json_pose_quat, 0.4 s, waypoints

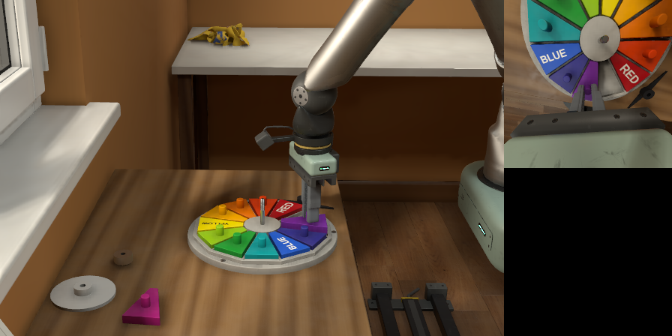R 424 37 50, 0 0 -100, 31 -95 0, 13. Base. Camera 500 1226 603, 2 -93 -37, -100 -3 0
{"arm": {"position": [0.424, 0.037, 0.050], "rotation": [0.000, -0.987, -0.159, 0.001], "gripper": 0.013}, "base": [0.000, 0.000, 0.000]}

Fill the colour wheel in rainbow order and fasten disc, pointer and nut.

{"arm": {"position": [0.424, 0.036, 0.040], "rotation": [0.002, -0.987, -0.160, 0.001], "gripper": 0.000}}
